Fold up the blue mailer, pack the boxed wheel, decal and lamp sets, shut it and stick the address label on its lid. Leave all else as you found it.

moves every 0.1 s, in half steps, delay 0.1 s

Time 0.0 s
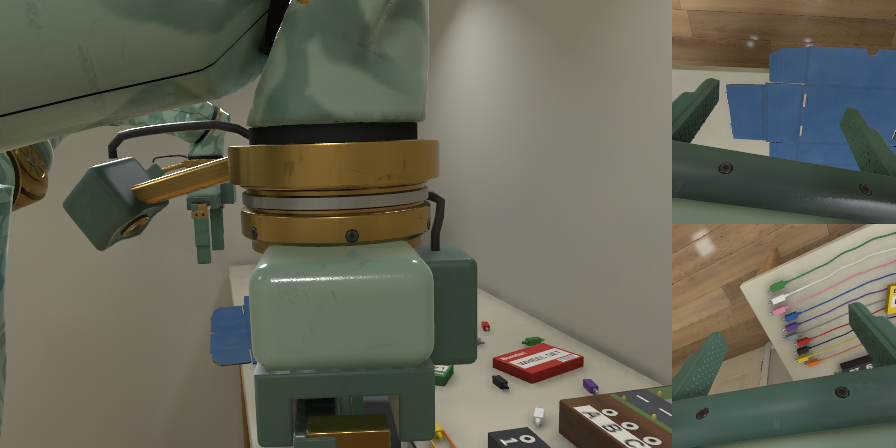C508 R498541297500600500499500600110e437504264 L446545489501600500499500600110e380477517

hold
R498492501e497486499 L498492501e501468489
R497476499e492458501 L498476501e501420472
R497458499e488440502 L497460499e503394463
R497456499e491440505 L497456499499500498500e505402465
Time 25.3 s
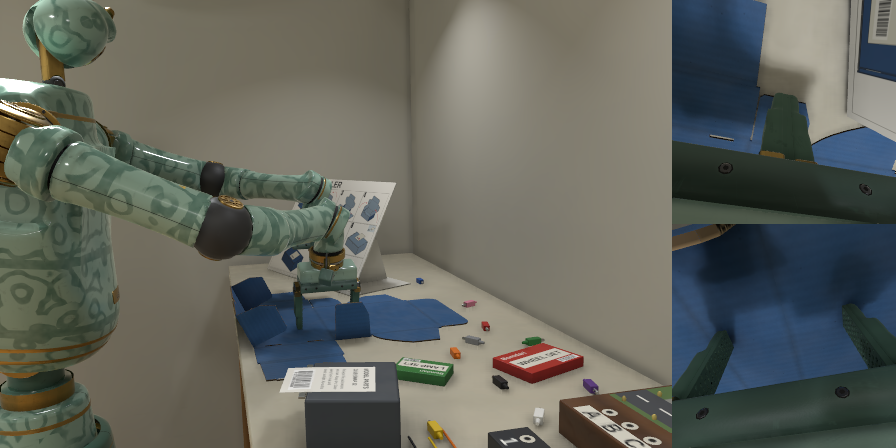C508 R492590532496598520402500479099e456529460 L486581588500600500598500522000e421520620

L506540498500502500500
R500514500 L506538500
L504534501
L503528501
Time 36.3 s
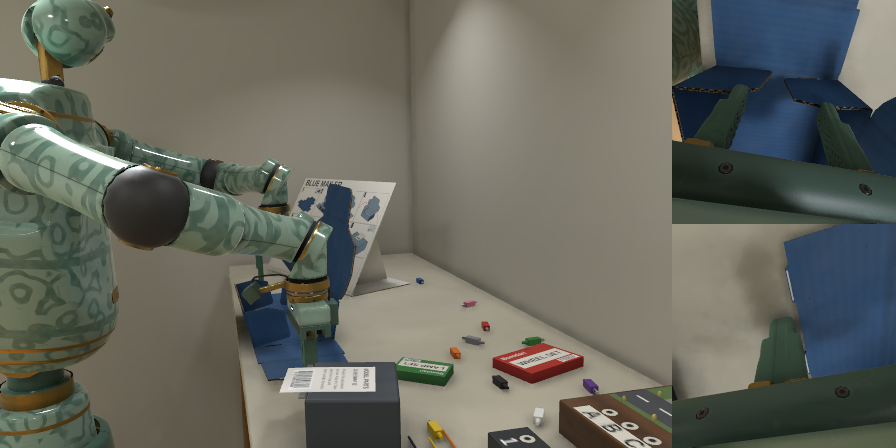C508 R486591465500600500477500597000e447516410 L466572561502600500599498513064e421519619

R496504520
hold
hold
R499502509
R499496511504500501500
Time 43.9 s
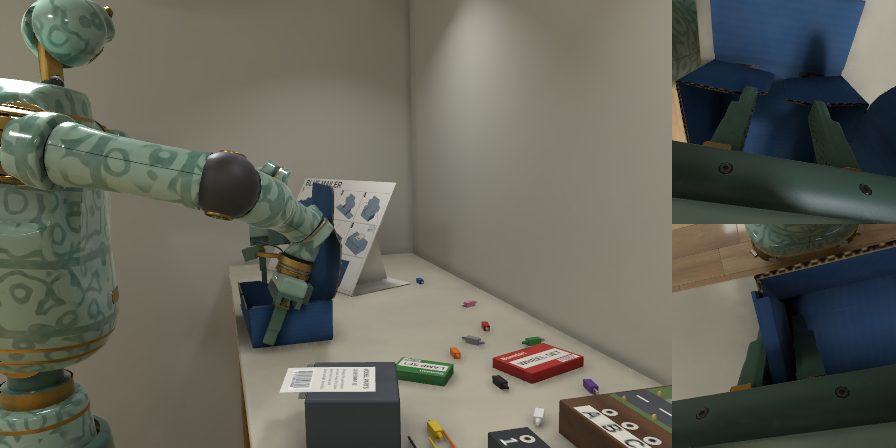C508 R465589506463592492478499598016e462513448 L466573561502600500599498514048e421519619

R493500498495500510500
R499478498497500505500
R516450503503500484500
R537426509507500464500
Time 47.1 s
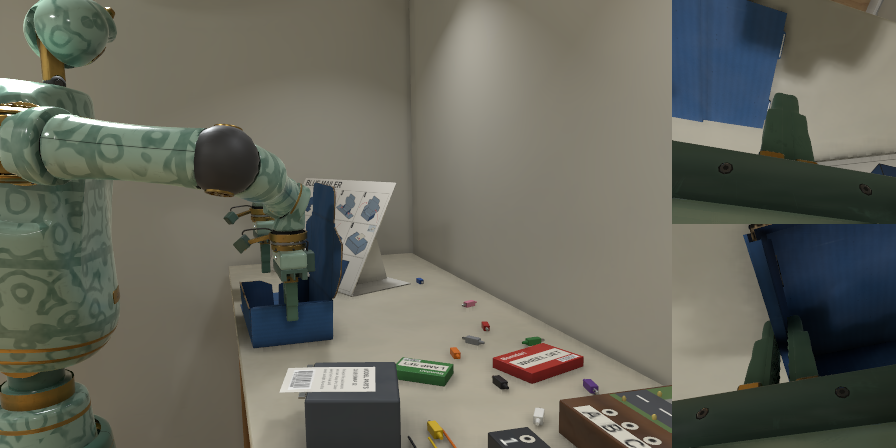C508 R477579509500600500478500598009e462504441 L454577604500600500477500597000e394509643

hold
L498522501
L496544501
L494554502
L496550501
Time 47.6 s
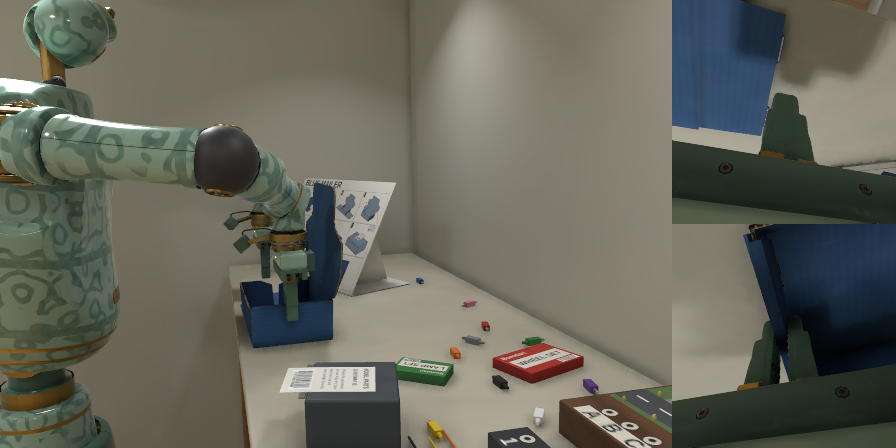C508 R477579509500600500478500598009e462504441 L454582604500600500477500597000e394512643

L498540501
L499528498
L500514500
hold
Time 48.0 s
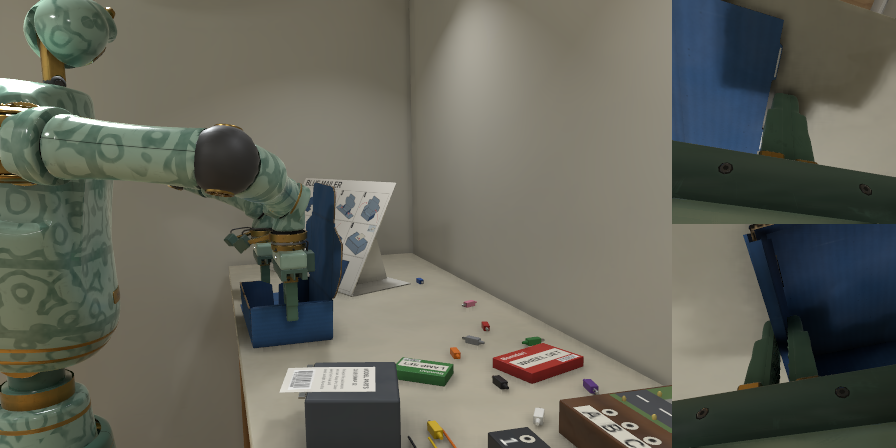C508 R477579509500600500478500598009e462504441 L453591604500600500478500597000e394516642

hold
L501506491
L503504484
L505502482
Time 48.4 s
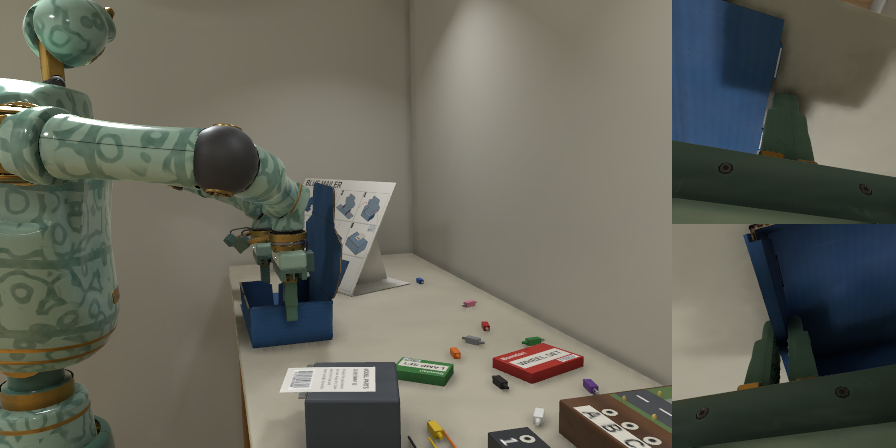C508 R476579509500600500478500598009e462504441 L453591604500600501477499597000e395516641

hold
L502500493
L502498493
R500506500500500500500 L501492491496502501500
L503486491494500500500
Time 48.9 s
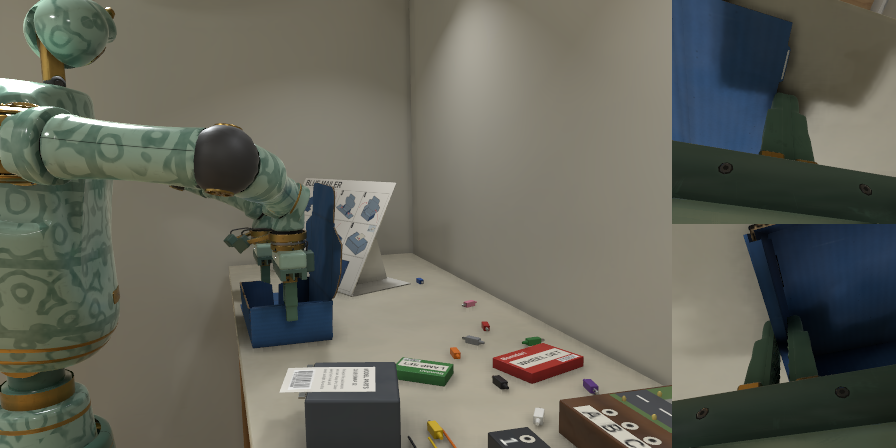C508 R476579509500600500478500598009e462504441 L454591603500600501478499597000e396516641

L503480491486500496500
L501476491477500493500
L501474489461500492500
L502470487450500489500
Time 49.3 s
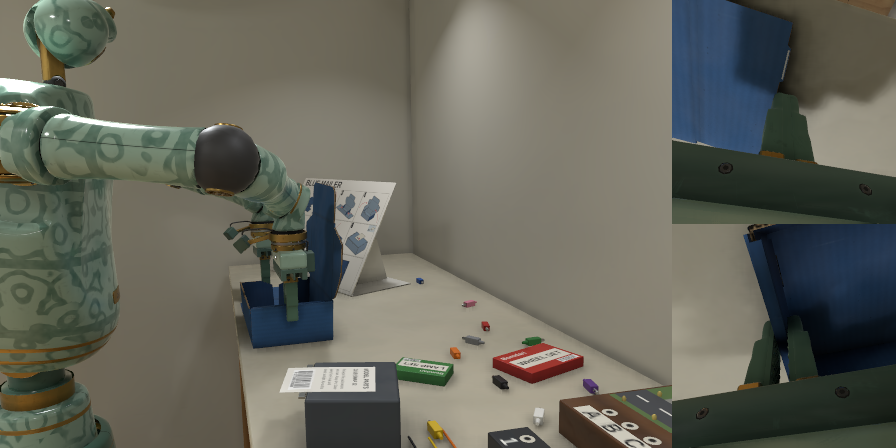C508 R477579508500600499478501598009e462504441 L454587602503599488478512597000e392514643

L503468482438500485500
L504468480429500483500
L505468477429500481500
L508470474433500482500
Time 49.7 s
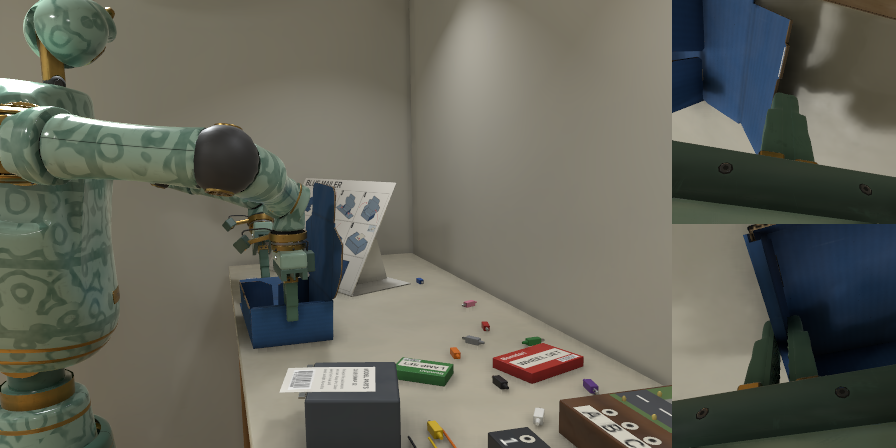C508 R477579508500600499478501597009e462504441 L454580599512582444482557580000e381514647

L509476470454498488500
L510484461477498493500
L513494449495500497500
L512500448504502501500
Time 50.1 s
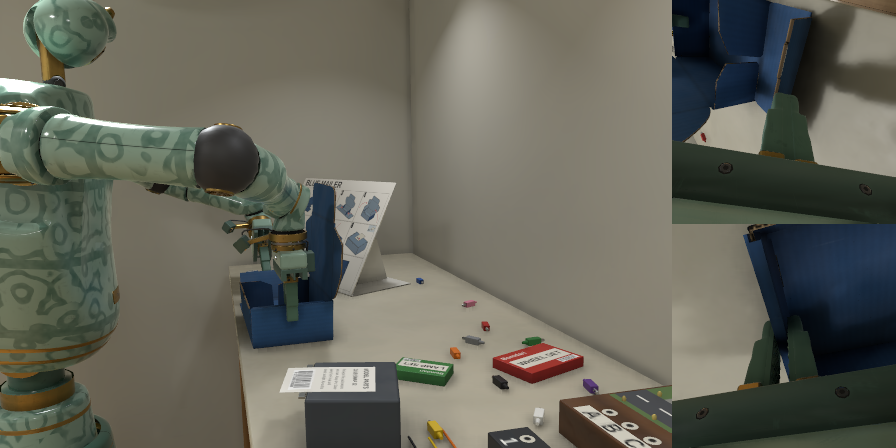C508 R477579508500600499478501597009e462504441 L456575592518562424486578561000e378518646

L507504464
hold
hold
hold
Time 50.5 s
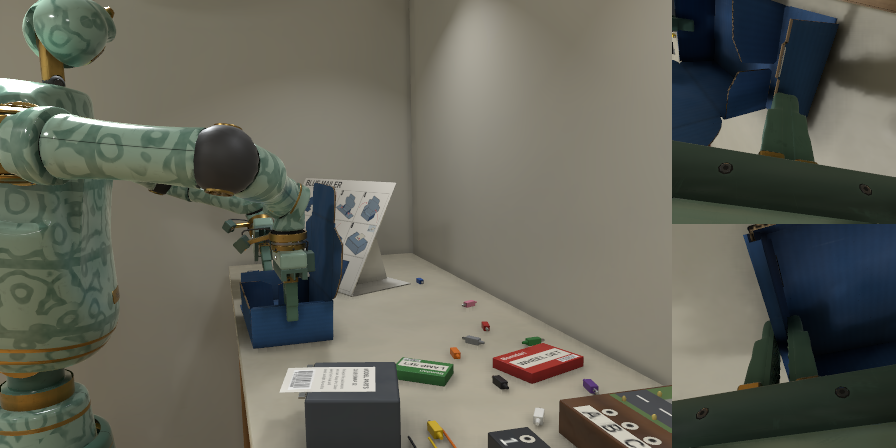C508 R477579508500600499478501597009e462504441 L458574587518563425487577562000e380519646

L499512496503500503500
L500508494496500501500
L499502492483500499500
L503500489473502496500
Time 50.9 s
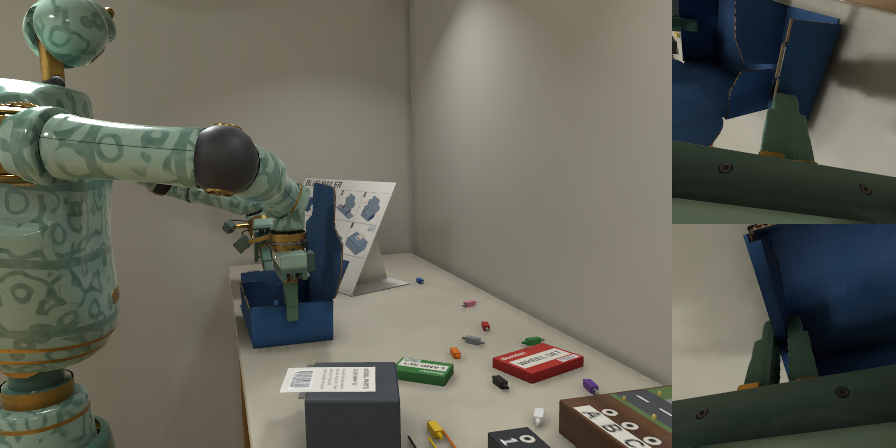C508 R477579508500600499478501597009e462504441 L458574586519560422487580559000e380519645

L503502482473502494500
L503508484482500495500
L501516491491500499500e499526490
L501516496e499520492
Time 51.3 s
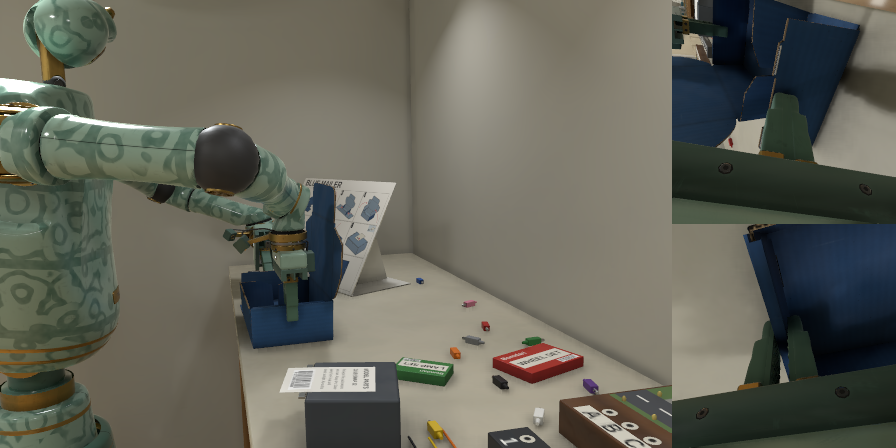C508 R477579508500600499478501597009e462504441 L458575584520545413490589544000e380524644

hold
L499502498
L499502498
hold
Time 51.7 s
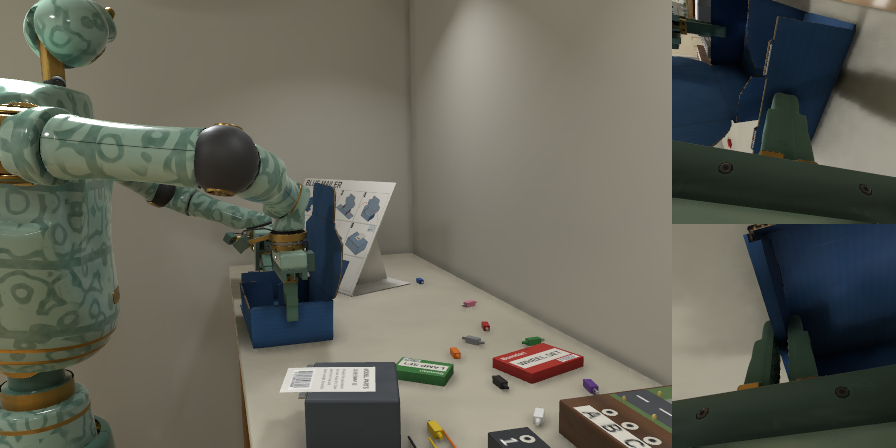C508 R477579508500600499478501597009e462504441 L458576584520545413490589544000e380527643

hold
L498518507514500504500
L495534516528500508500
L495536523530500507500
L495532525525500506500
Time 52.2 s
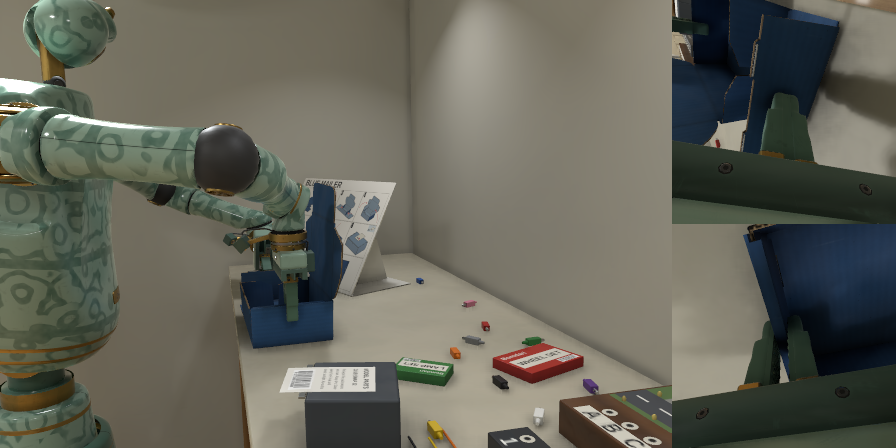C508 R477579508500600499478501597009e462504441 L458580585519554418488584553000e380526643

L495516518518500505500
L498500507
L500482500504500501500
L503468495
